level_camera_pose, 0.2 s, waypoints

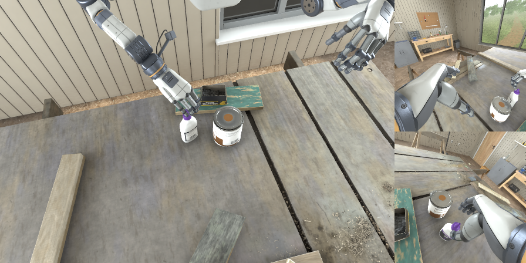R -62 649 529, 19 98 9, 73 -8 -68, 60, tips 15 9 125, 21 84 126, 4 85 125, -12 85 122, -27 84 111. L 320 442 504, -60 79 -11, 15 25 96, 96, tips 15 12 123, 21 -106 124, 4 -106 125, -13 -107 122, -28 -104 102. Camera 1572, -4 84 54, 100 5 0
R485662382519598509573492432060t500500500i500500500m500500500r500500500l500500500 L580610376440579489515525596096t500500500i500500500m500500500r500500500l500500500

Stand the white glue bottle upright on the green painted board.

R484662381518598508574492434061i500499500l499503498
